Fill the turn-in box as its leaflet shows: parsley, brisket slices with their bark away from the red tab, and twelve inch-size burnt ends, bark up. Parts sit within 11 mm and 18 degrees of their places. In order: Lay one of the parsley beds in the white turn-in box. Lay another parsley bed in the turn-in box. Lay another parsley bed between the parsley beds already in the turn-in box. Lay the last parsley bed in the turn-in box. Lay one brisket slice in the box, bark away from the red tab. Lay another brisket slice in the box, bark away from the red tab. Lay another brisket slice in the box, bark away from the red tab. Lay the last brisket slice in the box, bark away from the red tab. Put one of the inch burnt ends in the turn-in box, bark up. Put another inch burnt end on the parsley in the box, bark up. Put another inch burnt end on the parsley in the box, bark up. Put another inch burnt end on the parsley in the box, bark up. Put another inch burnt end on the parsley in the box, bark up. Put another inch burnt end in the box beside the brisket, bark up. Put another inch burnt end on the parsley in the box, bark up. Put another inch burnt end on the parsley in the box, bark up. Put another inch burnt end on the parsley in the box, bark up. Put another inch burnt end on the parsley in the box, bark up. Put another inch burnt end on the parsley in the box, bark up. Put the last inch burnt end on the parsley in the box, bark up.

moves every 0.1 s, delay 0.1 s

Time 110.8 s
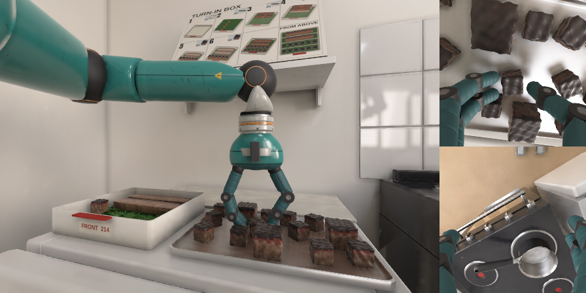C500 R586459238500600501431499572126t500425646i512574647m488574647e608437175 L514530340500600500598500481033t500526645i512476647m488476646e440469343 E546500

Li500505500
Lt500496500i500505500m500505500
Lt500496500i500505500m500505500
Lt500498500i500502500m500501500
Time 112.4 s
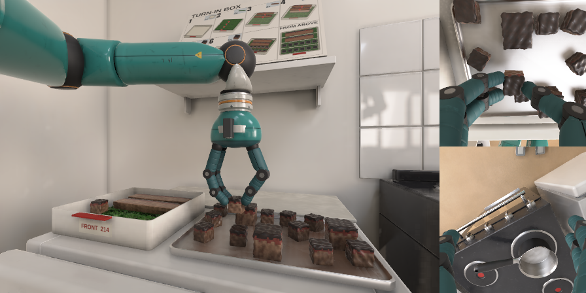C500 R586459238500600501431499572126t500425646i512574647m488574647e608437175 L501521344500600500587500451019t500519645i512483646m488483646e427462339 E546500

L449491515500535500500
L448489514500536500500
L449492514500536500500
L449497514500536500500
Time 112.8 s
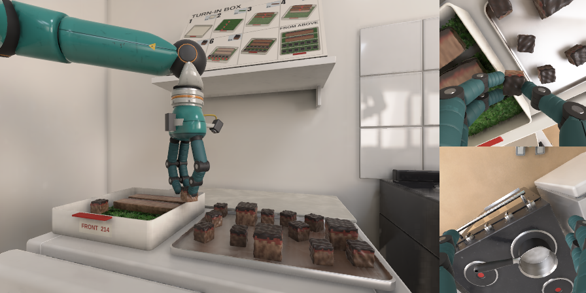C500 R586459238500600501431499572126t500425646i512574647m488574647e608437175 L478517350500600500550500413019t500519645i512483646m488483646e409450326 E546500

L448499515500537501500e473481468
L448499515500537501500e476486470
L450500515500536500500
L452500513500534500500
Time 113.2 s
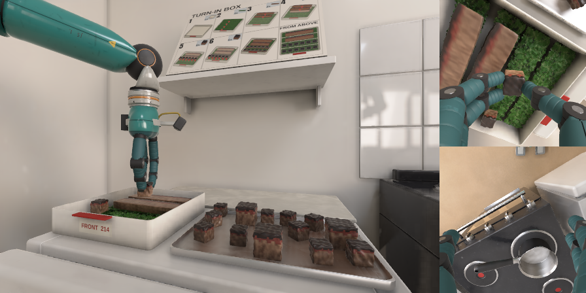C500 R586459238500600501431499572126t500425646i512574647m488574647e608437175 L456517356500600500498500400019t500519645i512483646m488483646e398443312 E546500

L461500511500528501500t500498500
L473500508500520501500
L486500504500511501500
hold
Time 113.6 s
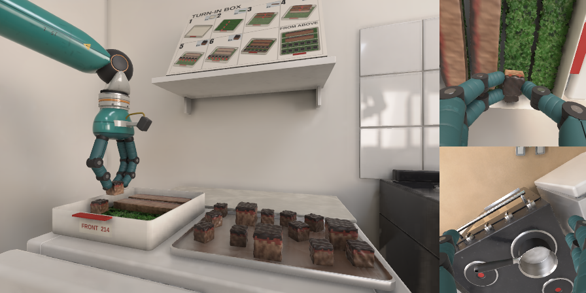C500 R586459238500600501431499572126t500425646i512574647m488574647e608437175 L443517360500600500467500405019t500518645i512483646m488483646e395441307 E546500

L500500500i500502500m500502500
Lt500498499
hold
Li500502499
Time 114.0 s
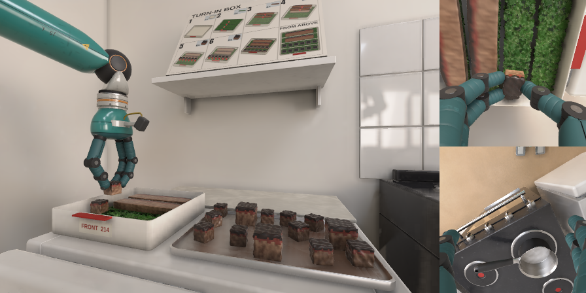C500 R586459238500600501431499572126t500425646i512574647m488574647e608437175 L443517360499600500467499406018t500518645i512483647m488483646e395441307 E546500

L500505500
L499515500500500499500t500498500
L499521500
L499522500
